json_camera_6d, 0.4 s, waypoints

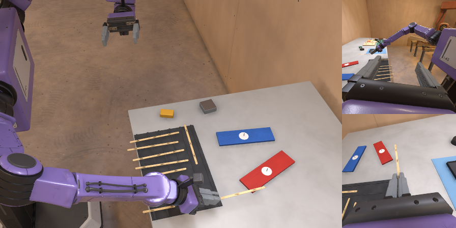R 122 241 1070, 79 23 56, 27 69 -67, 6. L -172 -249 1253, -1 78 -63, -99 6 8, 94. Base. Camera 1024, 0 -68 -73
{"right": {"position": [0.122, 0.241, 1.070], "rotation": [0.544, -0.684, -0.486, 0.271, 0.692, -0.670], "gripper": 0.006}, "left": {"position": [-0.172, -0.249, 1.253], "rotation": [-0.105, -0.628, -0.771, -0.994, 0.062, 0.085], "gripper": 0.094}, "base": [0.000, 0.000, 0.000]}

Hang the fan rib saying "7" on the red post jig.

{"right": {"position": [0.183, 0.224, 1.116], "rotation": [0.465, -0.802, -0.375, 0.567, 0.595, -0.570], "gripper": 0.000}, "left": {"position": [-0.172, -0.249, 1.254], "rotation": [-0.105, -0.629, -0.770, -0.994, 0.061, 0.085], "gripper": 0.094}, "base": [0.000, 0.000, 0.001]}
